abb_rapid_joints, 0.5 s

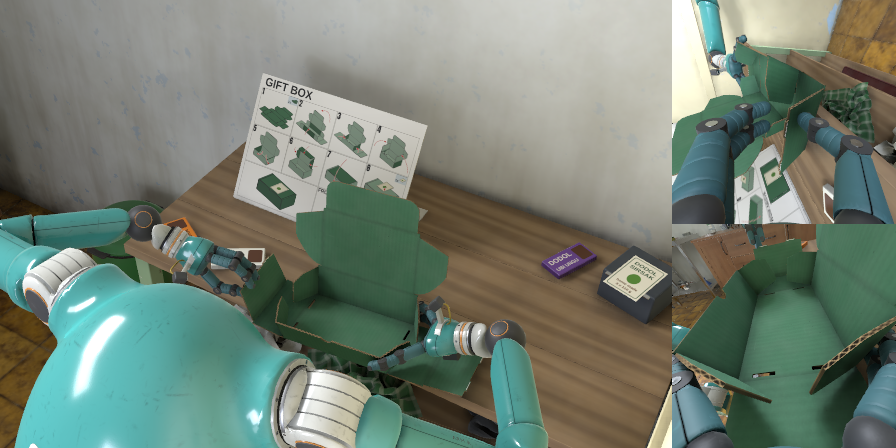R joints 46 58 -25 95 123 -67 20, 465 -138 808, -7 91 -40, 99 2 -13, 126, tips 0 -98 129, 12 95 133, -12 91 135. L joints 23 76 -14 124 119 -39 -62, 404 160 843, 20 -87 -45, -9 44 -89, 30, tips 0 24 145, 12 -23 147, -12 -23 147. Torso joints 395. Base. Camera -532 -623 2032, 65 40 -65, 52 -85 0
T_ROB_R: MoveAbsJ [45.7,58.1,-24.6,95.3,122.8,-66.8,19.6], vmax, fine, tool0;
T_ROB_R: g_MoveTo 126.1;
T_ROB_R: Set_thumb [0.0,-98.1,128.7];
T_ROB_R: Set_index [11.5,94.7,133.2];
T_ROB_R: Set_middle [-11.5,91.5,135.3];
T_ROB_L: MoveAbsJ [23.0,76.0,-14.1,124.0,119.4,-38.8,-62.4], vmax, fine, tool0;
T_ROB_L: g_MoveTo 29.5;
T_ROB_L: Set_thumb [0.0,23.8,145.5];
T_ROB_L: Set_index [11.5,-22.5,146.8];
T_ROB_L: Set_middle [-11.5,-23.0,146.6];
Set_torso [395.4];
Set_base [0.0,0.0,0.0];

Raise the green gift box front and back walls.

T_ROB_R: MoveAbsJ [45.7,58.1,-24.6,95.3,122.8,-66.8,19.7], vmax, fine, tool0;
T_ROB_R: Set_thumb [0.0,-97.5,129.1];
T_ROB_R: Set_index [11.5,93.7,134.2];
T_ROB_R: Set_middle [-11.5,91.1,135.6];
T_ROB_L: MoveAbsJ [4.5,66.6,-5.5,122.9,123.4,-30.7,-75.4], vmax, fine, tool0;
T_ROB_L: g_MoveTo 29.2;
T_ROB_L: Set_thumb [0.0,24.2,145.5];
T_ROB_L: Set_index [11.5,-22.4,146.8];
T_ROB_L: Set_middle [-11.5,-22.9,146.7];
